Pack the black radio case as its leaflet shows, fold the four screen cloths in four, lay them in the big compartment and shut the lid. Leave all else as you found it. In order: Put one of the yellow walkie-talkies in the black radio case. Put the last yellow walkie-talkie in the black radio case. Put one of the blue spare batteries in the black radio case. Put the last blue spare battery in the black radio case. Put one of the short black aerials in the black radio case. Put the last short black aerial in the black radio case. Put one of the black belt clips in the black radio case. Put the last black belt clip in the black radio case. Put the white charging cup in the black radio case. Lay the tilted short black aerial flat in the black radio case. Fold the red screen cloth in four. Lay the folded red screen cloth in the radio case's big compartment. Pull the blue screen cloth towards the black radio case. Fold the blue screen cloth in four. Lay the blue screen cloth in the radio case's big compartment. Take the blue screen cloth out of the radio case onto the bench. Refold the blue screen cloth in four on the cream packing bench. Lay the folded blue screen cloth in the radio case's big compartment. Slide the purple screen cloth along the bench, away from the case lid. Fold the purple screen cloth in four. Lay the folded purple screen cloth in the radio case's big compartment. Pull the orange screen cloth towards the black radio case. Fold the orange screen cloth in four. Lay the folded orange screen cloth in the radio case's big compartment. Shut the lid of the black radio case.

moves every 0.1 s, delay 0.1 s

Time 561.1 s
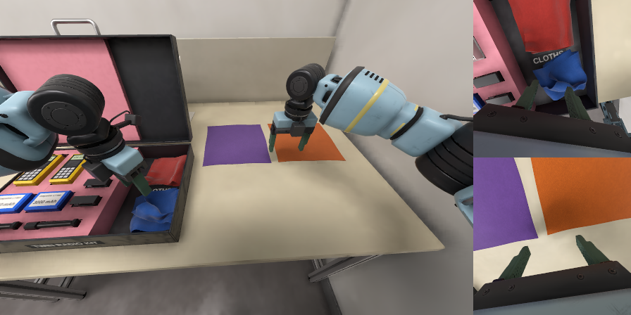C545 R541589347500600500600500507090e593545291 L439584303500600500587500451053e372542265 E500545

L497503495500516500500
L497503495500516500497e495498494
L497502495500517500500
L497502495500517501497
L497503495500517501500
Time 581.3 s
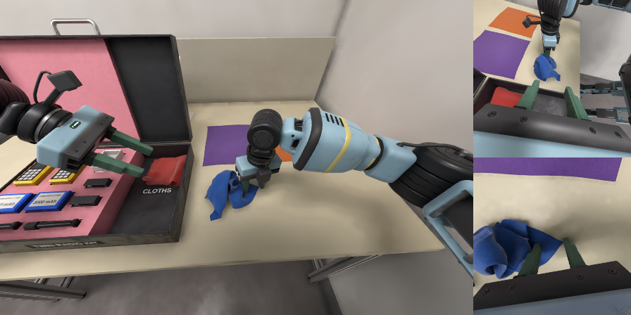C545 R513604318496600499594504534044e587556292 L454560304576565506507500400049e361544247 E500545

hold
R500504500
hold
R500503500500500500493
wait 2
R500503499499500501500
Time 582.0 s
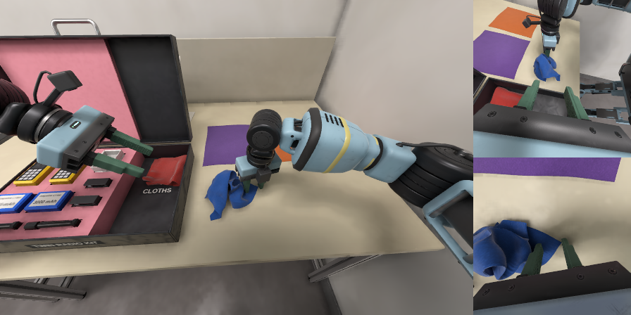C545 R513604319497600499594503534037e587556292 L454560304576565506507500400049e361544247 E500545

R500503499499500501496
hold
R499503499500500500494
hold
R499503499499500500495
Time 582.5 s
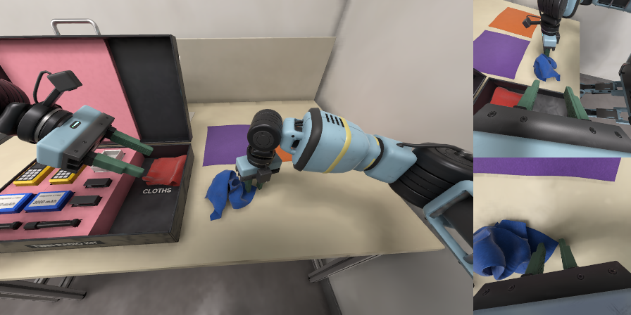C545 R513604318496600499594504534028e587556292 L454560304576565506507500400049e361544247 E500545

hold
R500503500500500501495
hold
R500503499499500500495
hold
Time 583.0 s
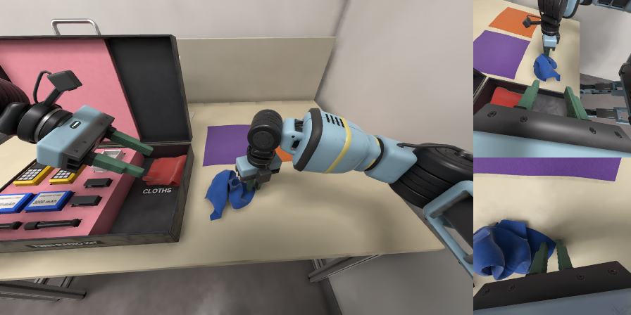C545 R513604318496600499594504534013e587556292 L454560304576565506507500400049e361544247 E500545

R499504500500500500494
R500504500500500500494
R500503499500499500495
hold
R500503500499500500500
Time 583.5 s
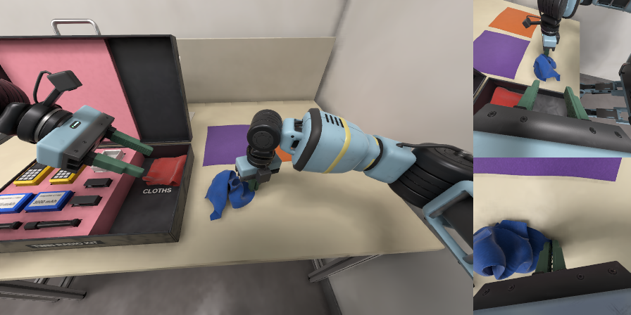C545 R513604318496600499594504534000e587556292 L454560304576565506507500400049e361544247 E500545

hold
hold
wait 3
R500498500500499500500
R499494499500498501500
R498488499500497502500
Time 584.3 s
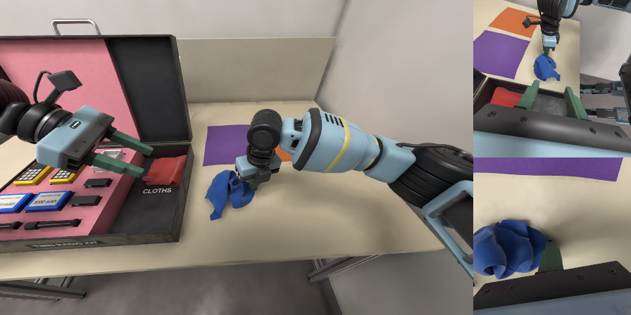C545 R513604318496600498594505535000e587556292 L454560304576565506507500400049e361544247 E500545

R498482499500496502500
R498480499501495502500
R498480500500495502500
R498485500500497501500
R498490500500498501500
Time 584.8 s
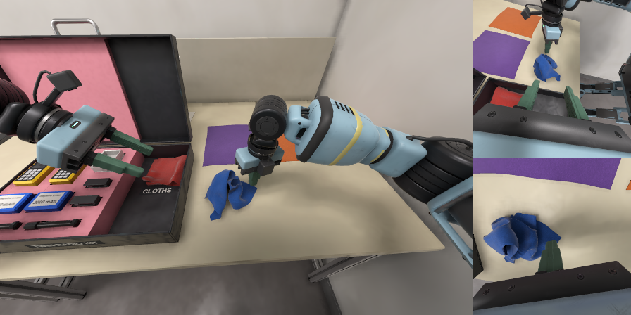C545 R512594318492600498590508542000e588552293 L454560304576565506507500400049e361544247 E500545

hold
hold
R501500500
hold
R500500500500499500510
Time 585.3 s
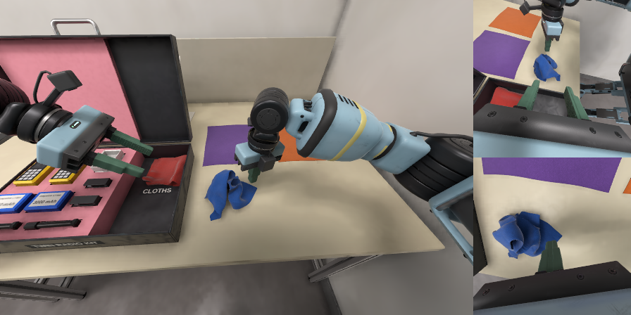C545 R511593318492600498590508543000e588551292 L454560304576565506507500400049e361544247 E500545

R499501499500497500508
R499502498501494499513
R499503497501490498500
R498503496501487498518
R498504496501486498500
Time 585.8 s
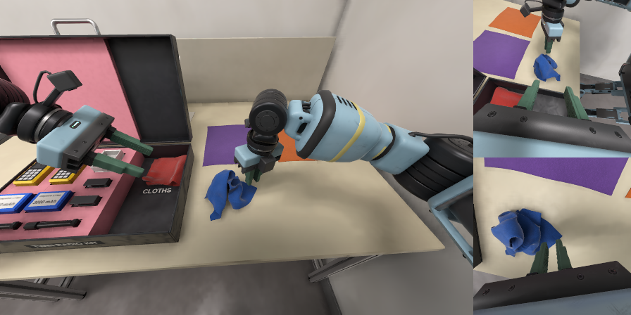C545 R511594317494600498584506554024e587551293 L454560304576565506507500400049e361544247 E500545

R498504496501485498511
R498505496501485498500
R498506496502485498507
R498508496502485498500e497499501
R498510496501485498500e497499501
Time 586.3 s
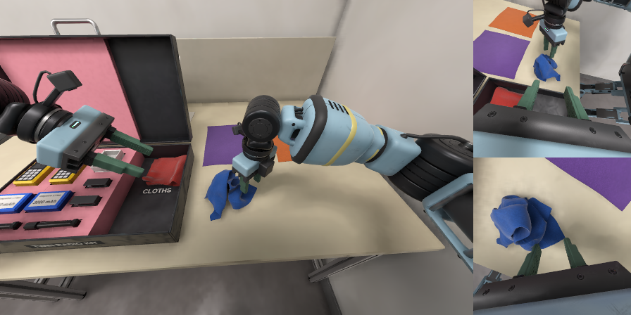C545 R510596315498600499566502575046e585552293 L454560304576565506507500400049e361544247 E500545

R499512497500486499500
R499513497500487499500
R499511498501490499500
R499508498501493500500
R499504499500497500500
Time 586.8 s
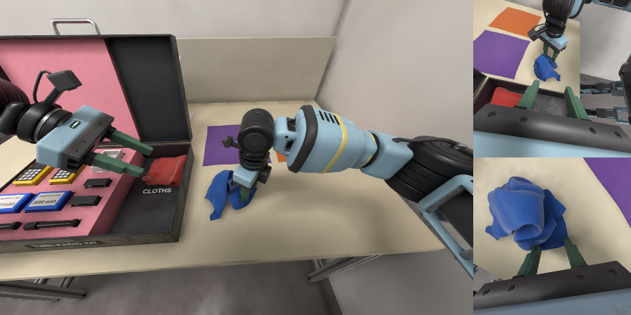C545 R509602313500600500547500588046e584554293 L454560304576565506507500400049e361544246 E500545

hold
R500500500
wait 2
R500501500
R500503500
R500504500
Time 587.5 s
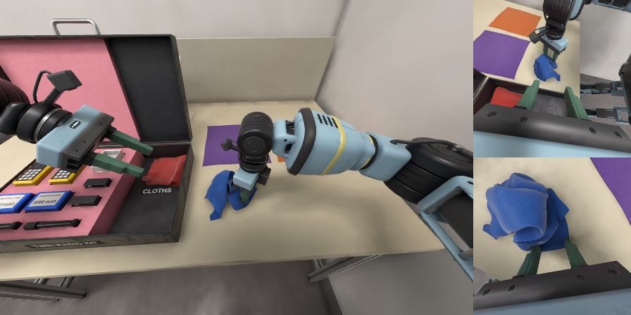C545 R509603313500600500546500589046e584554293 L454560304576565506507500400049e361544247 E500545

R500503500
R500503500
R500503500
R500503500
R500504500500500500493
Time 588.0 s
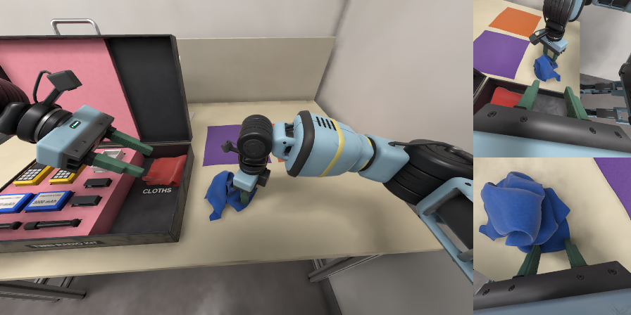C545 R509604313500600500546500589046e584555293 L454560304576565506507500400049e361544247 E500545

hold
hold
R500503500
R500503500500500500495
hold
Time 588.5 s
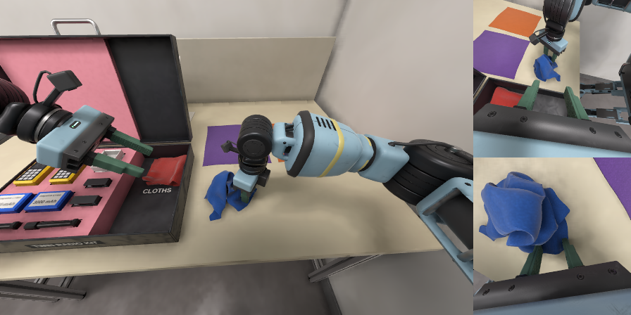C545 R509604313500600500546500589035e584555293 L454560304576565506507500400049e361544247 E500545

R500503500500500500495
hold
R501503500500500500495
hold
R500503500500500500495
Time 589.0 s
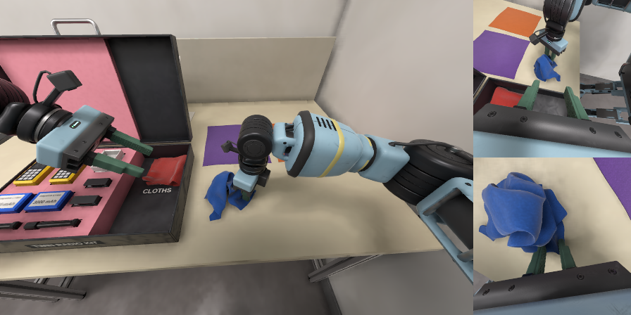C545 R509604313500600500546500589025e584555293 L454560304576565506507500400049e361544247 E500545

hold
R500503500500500500494
hold
R501503500500500500493
R501504500499500499493
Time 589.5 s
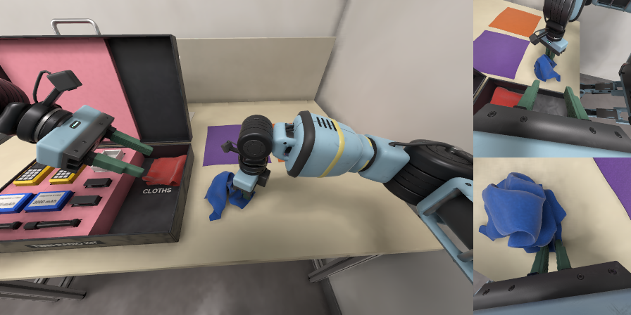C545 R509604313500600501546500589007e584555293 L454560304576565506507500400049e361544247 E500545

R500503499499500499495
R500503499500500500500
hold
hold
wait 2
R499494500500498501500
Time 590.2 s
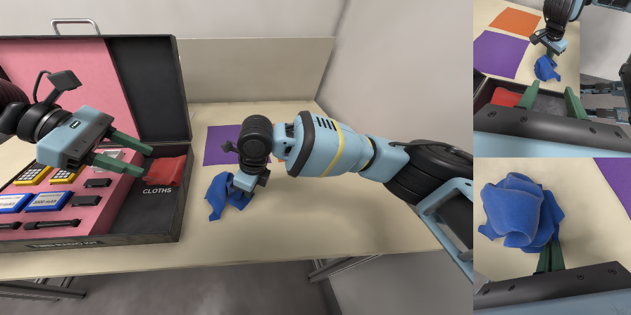C545 R509604313500600500546500589002e584555293 L454560304576565506507500400049e361544247 E500545

R497487501500497502500
R496478501500496502500
R495472501500495503500
R494467502500494504500
R495465502500494504500
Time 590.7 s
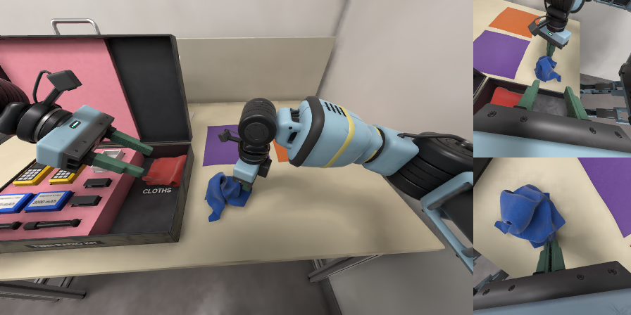C545 R507592314495600500538502592002e584550294 L454560304576565506507500400049e361544247 E500545

R494464502500494504500
R494464502500493504500
R494465502500493505500e497482501
R494465503501493506500
R494465504501492507500
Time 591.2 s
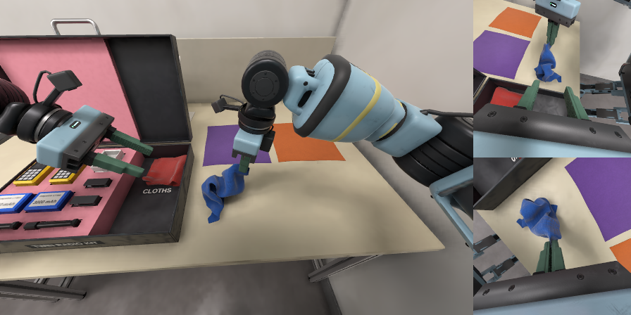C545 R504573315486599499526504596002e583541294 L454560304576565506507500400049e361544247 E500545

R494465504501492507500
R493465504502492507500
R493465504502492507500
R494465504501492507500
R494465504501493507500
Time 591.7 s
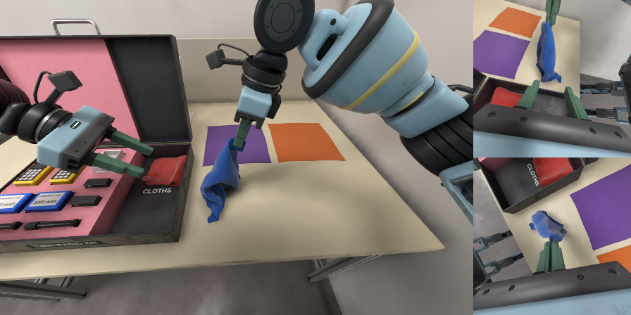C545 R500553317473596498511505599002e581535294 L454560304576565506507500400049e361544247 E500545

R494464503502493508500
R494464503502494509500e498486499
R494464503502494509500e497484498
R494465504502495508500
R494467504502495508500
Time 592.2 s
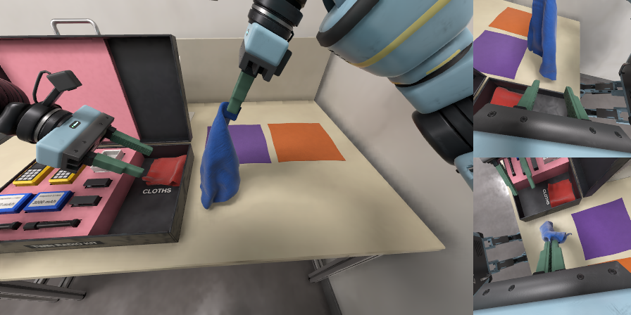C545 R497533318459591497499503600002e579527293 L454560304576565506507500400049e361544246 E500545

R495469503502496507500
R497478502501497506500
R497485501500498504500
R498492501500499502500
hold
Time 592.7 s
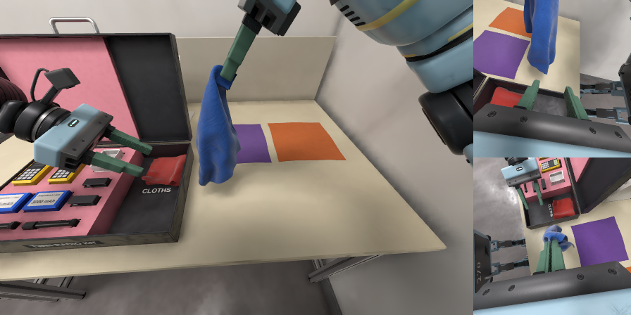C545 R495522319451587496493501600002e576523293 L454559304576565506507500400049e361543246 E500545

hold
R501500500
hold
hold
hold
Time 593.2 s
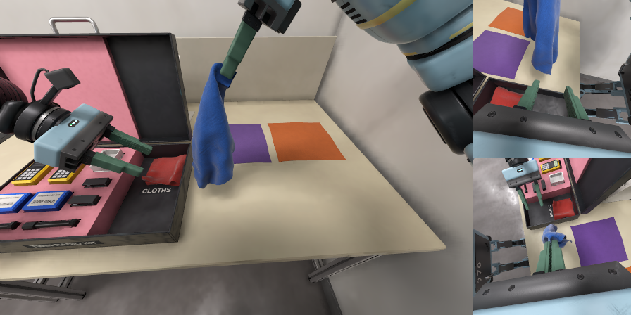C545 R495522319451587496493501600002e576523293 L454559304576565506507500400049e361543246 E500545

hold
hold
hold
hold
hold
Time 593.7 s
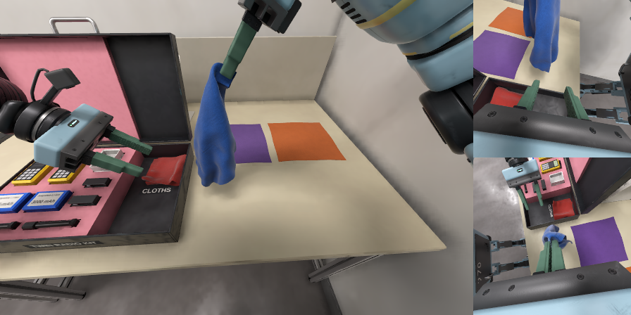C545 R495522319451587496493501600002e576523293 L454559304576565506507500400049e361543246 E500545

hold
hold
hold
hold
hold
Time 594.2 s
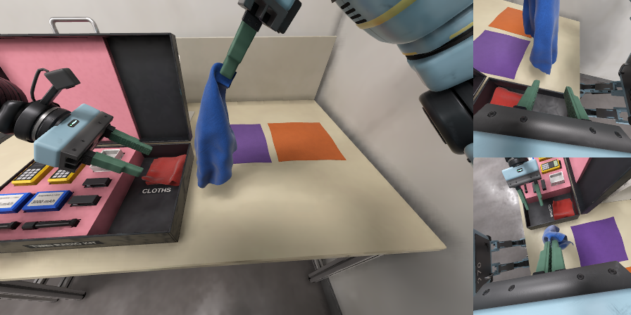C545 R495522319451587496493501600002e576523293 L454559304576565506507500400049e361543246 E500545

hold
hold
hold
hold
hold
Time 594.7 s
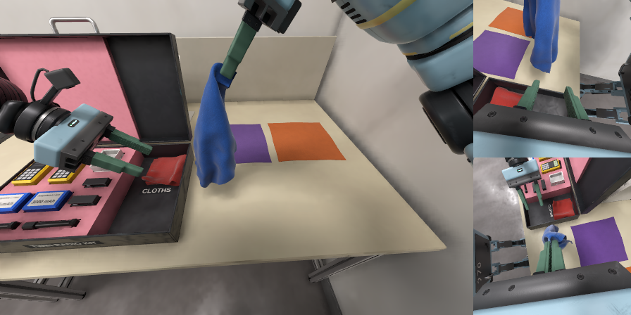C545 R495522319451587496493501600002e576523293 L454559304576565506507500400049e361543246 E500545

hold
hold
hold
hold
hold
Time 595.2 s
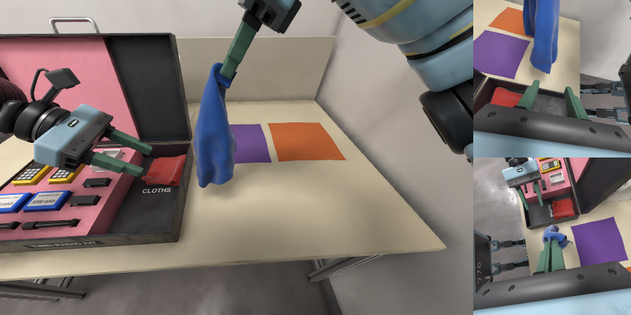C545 R495522319451587496493501600002e576523293 L454559304576565506507500400049e361543246 E500545

hold
hold
hold
hold
hold
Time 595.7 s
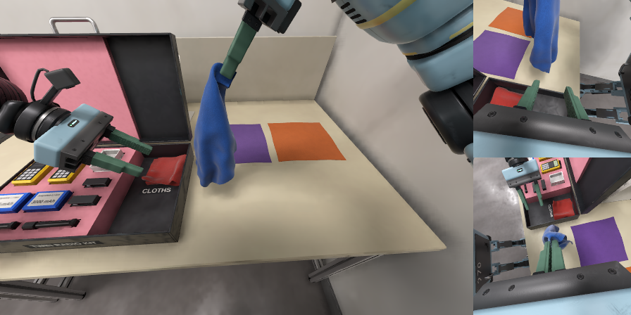C545 R495522319451587496493501600002e576523293 L454559304576565506507500400049e361543246 E500545

hold
hold
hold
R500500500499503500500
R500500500496506500500
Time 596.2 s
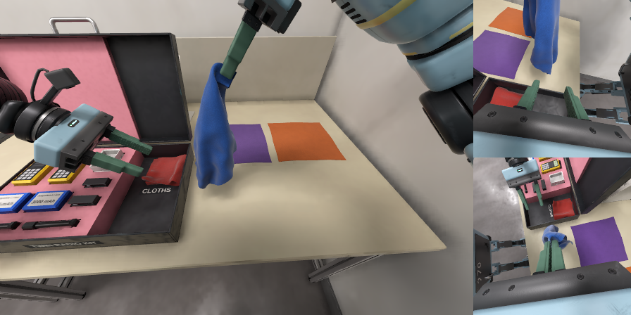C545 R495522319451587497495501600002e576523293 L454559304576565506507500400049e361543246 E500545

R501499500494510500500
R501499500493513499500
R502500500492515499500
R502500500491515499500
R501500500491516499500
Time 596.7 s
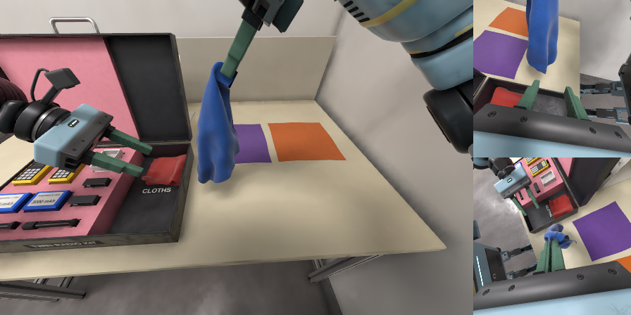C545 R496522319451587497519515597002e577522293 L454559304576565506507500400049e361543247 E500545

R501499500491516499500e503493498
R501499500491516499500
R502499500491516499500
R502500500491516499500
R502499500491515499500
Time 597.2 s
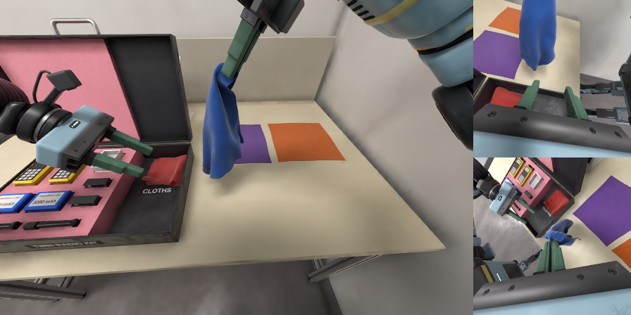C545 R496522319452588497548529583002e578520292 L454560304576565506507500400049e361544246 E500545

R501500500491515499500
R501500500492516499500
R502499500492516499500
R502499500491516499500
R501500500491516499500
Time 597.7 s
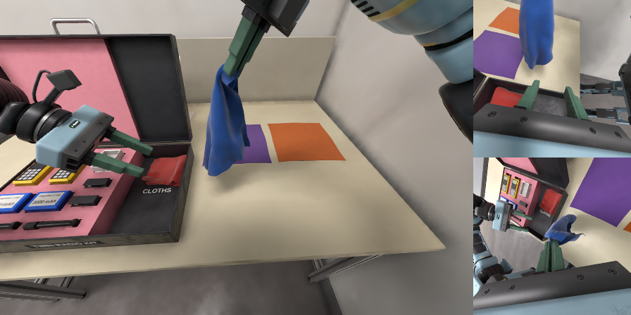C545 R497522319453588497570539560002e579519292 L454560304576565506507500400049e361544247 E500545

R501500499492516499500
R502500499492516499500
R502500500492516499500e503494498
R501500500491516499500
R501500500491516499500
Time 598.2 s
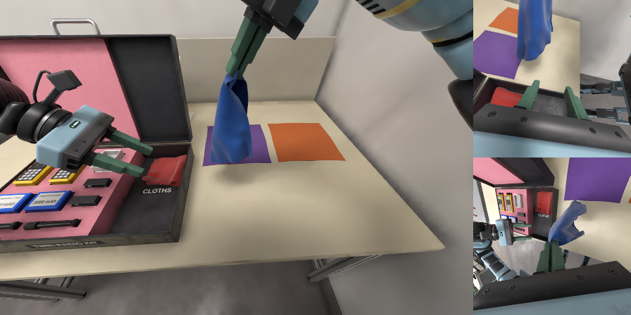C545 R498522319454589497585545529002e580517291 L454560304576565506507500400049e361544247 E500545

R501501500492516499500
R502500500492516499500
R502499499492516499500
R502500500492516499500
R501500500492516499500
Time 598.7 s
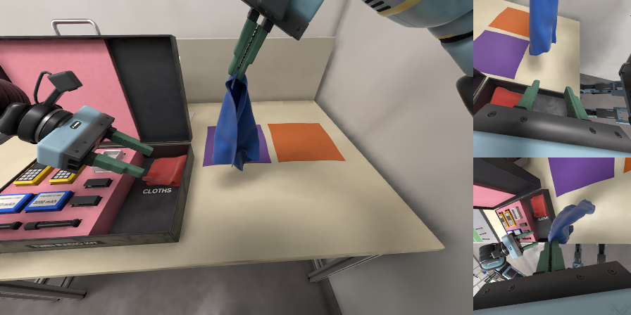C545 R499522319455589498589545496002e581516290 L454560304576565506507500400049e361544247 E500545

R501500500491516499500
R501500500491516499500e502494497
R501500499492516499500
R502500499493516499500
R501500499492516499500
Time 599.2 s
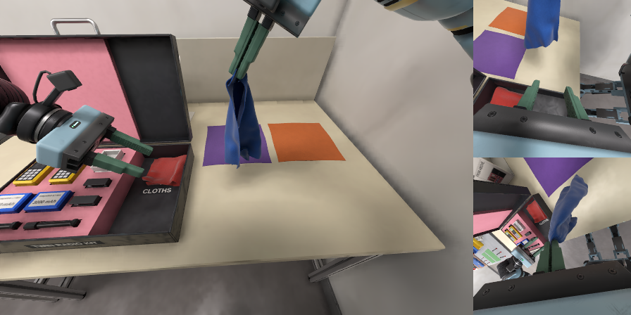C545 R500522319456590498584540462002e582514289 L454560304576565506507500400049e361544247 E500545

R501500500492516499500
R501500500492516499500
R501500500492516499500
R501500500492516500500
R501500500492516500500
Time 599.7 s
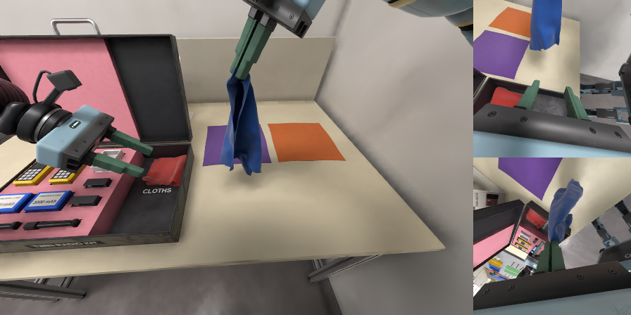C545 R500522319457590497568531433002e583512288 L454560304576565506507500400049e361544247 E500545

R501500499492516499500
R501500499492516499500
R501500500492516499500e502494497
R501500500493515499500
R501500500494513499500
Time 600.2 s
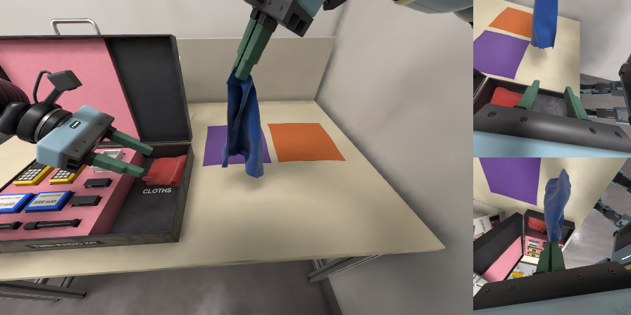C545 R501522318458591497545518413002e583510287 L454560304576565506507500400049e361544247 E500545

R500500500495510500500
R500500500496508500500
hold
hold
hold
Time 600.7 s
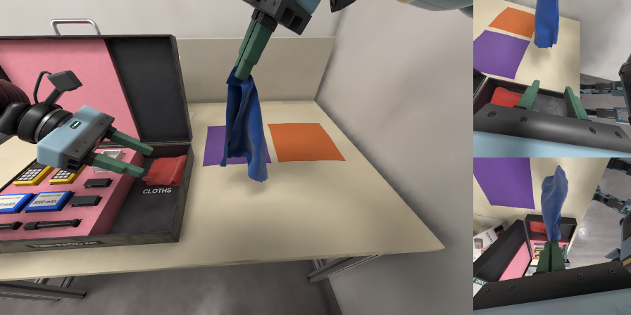C545 R501522318458591497535513407002e584510287 L454560304576565506507500400049e361544247 E500545

hold
hold
hold
hold
hold
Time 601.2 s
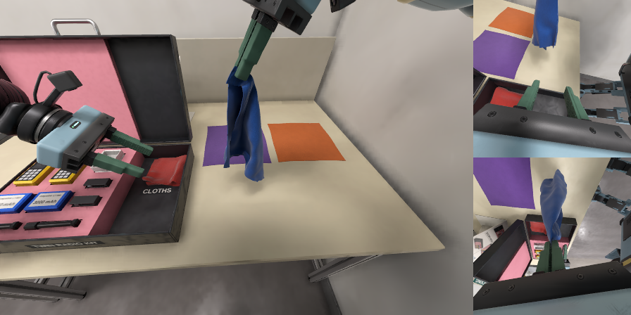C545 R501522318458591497535513407002e584510287 L454560304576565506507500400049e361544247 E500545

hold
hold
hold
hold
hold
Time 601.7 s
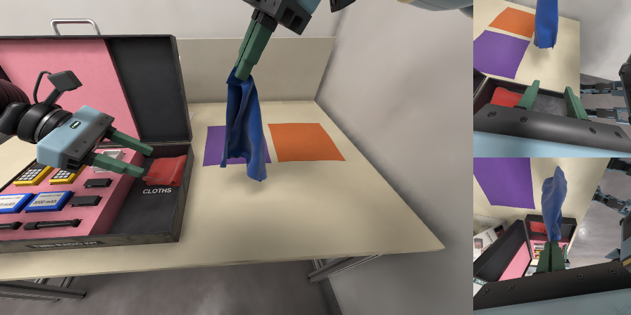C545 R501522318458591497535513407002e584510287 L454560304576565506507500400049e361544247 E500545

hold
hold
hold
hold
hold
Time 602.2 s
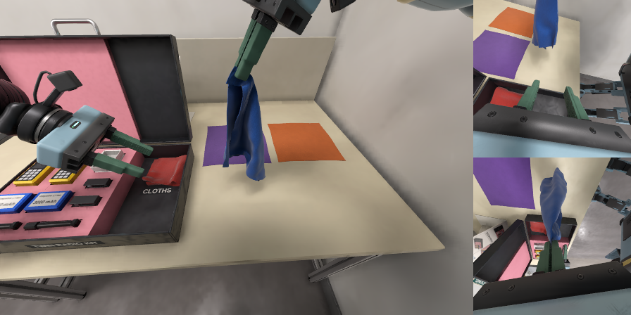C545 R501523318458591497535513407002e584510287 L454560304576565506507500400049e361544247 E500545

hold
hold
hold
hold
hold
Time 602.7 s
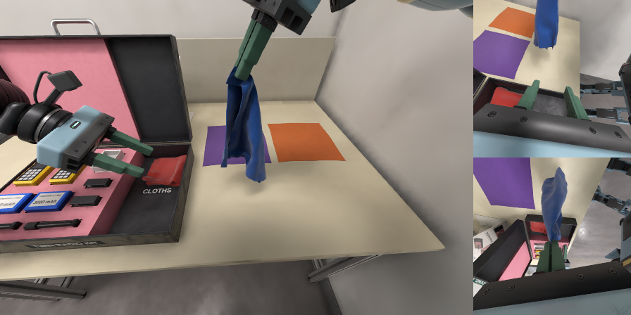C545 R501522318458591497535513407002e584510287 L454560304576565506507500400049e361544247 E500545

hold
hold
hold
hold
hold
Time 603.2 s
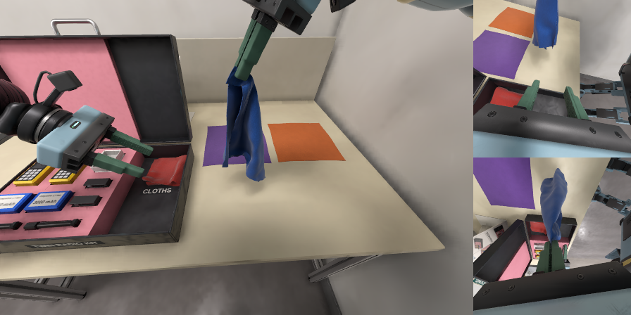C545 R501522318458591497535513407002e584510287 L454560304576565506507500400049e361544247 E500545

hold
hold
hold
R500500501500502500500 L504500501500499498500
R501500502500503500500 L508501503501496497500
R501500502500504500500 L512501505502494496500
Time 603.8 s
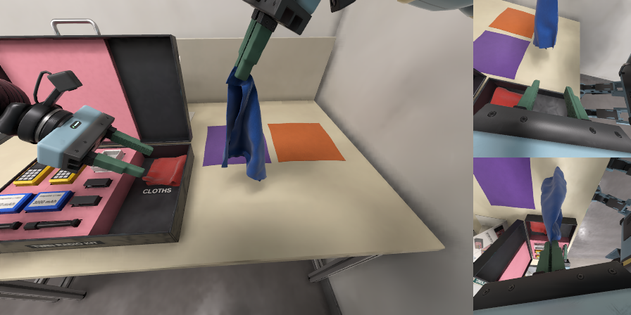C545 R501523319458591498533513407002e584510287 L455560304577563507509500400049e361544247 E500545

R501499502500505500500 L515502506502492495497
R501499503500506500500 L517502507502491495500
R501500503500506500500 L517502507502491495500
R501500503500506500500 L517502507502491494500
R500500504500506500500 L517502507502491494500
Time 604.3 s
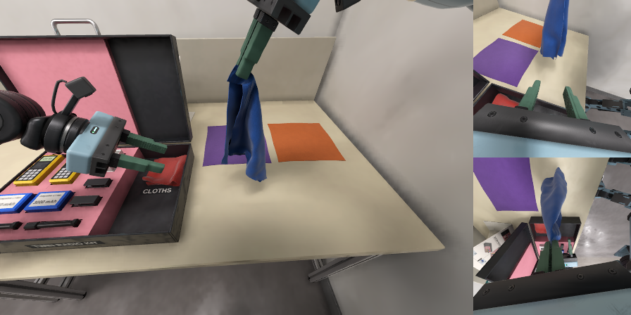C545 R501522320458591502524513404002e585509286 L464561308580556521524502403046e361546248 E500545

R500500504500506500500 L517501507502491494500
R501500503500506500500 L516501508502491494496
R502500503500506500500 L516502507503491494500
R501500503500506500500 L517501507503491494500
R501500503500506500500 L517501507502490494500
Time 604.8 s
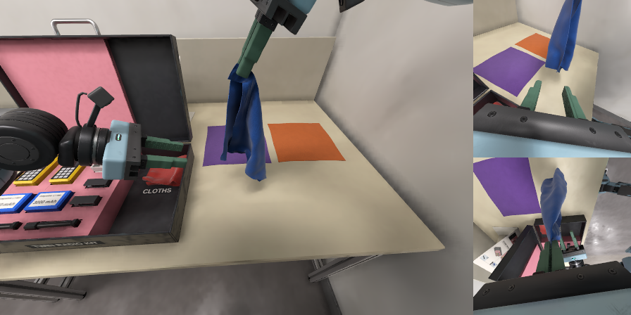C545 R502522322458591506513513402002e586508286 L473562312581546537540503409042e363547252 E500545

R501500504500506500500 L516501507502490494500e507503512
R501500504500506500500e502496497 L516502507502491494500
R501500503500506500500 L516501507502491494497
R501499503500505500500 L514502507502491495500
R501500503500505500500 L512501506502492495497
